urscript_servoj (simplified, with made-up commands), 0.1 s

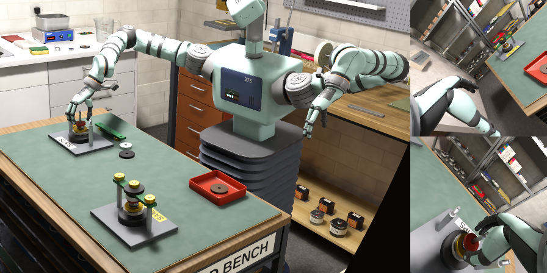R joints 86 85 -80 105 85 -65 75, 561 -345 101, 1 0 -100, 99 -13 2, 45, tips 12 11 104, 20 68 105, 5 69 105. L joints 71 126 -49 111 134 -74 33, 397 459 282, 0 0 -100, -100 0 0, 81, tips 13 10 103, 18 -89 104, 3 -90 105. Torso joints 239. Camera 1547 996 767, -72 -57 -40, -64 76 7
right: servoj([1.4954, 1.4921, -1.3992, 1.8356, 1.4810, -1.1317, 1.3145])
right: rq_move(113)
right: set_thumb([0.012, 0.011, 0.104])
right: set_index([0.020, 0.068, 0.105])
right: set_middle([0.005, 0.069, 0.105])
left: servoj([1.2445, 2.2048, -0.8558, 1.9313, 2.3356, -1.2953, 0.5818])
left: rq_move(0)
left: set_thumb([0.013, 0.010, 0.103])
left: set_index([0.018, -0.089, 0.104])
left: set_middle([0.003, -0.090, 0.105])
set_torso([0.239])

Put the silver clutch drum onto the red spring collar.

right: servoj([1.5366, 1.5051, -1.3804, 1.8303, 1.5508, -1.1820, 1.2920])
right: rq_move(109)
right: set_thumb([0.013, 0.009, 0.104])
right: set_index([0.020, 0.069, 0.105])
right: set_middle([0.005, 0.070, 0.105])
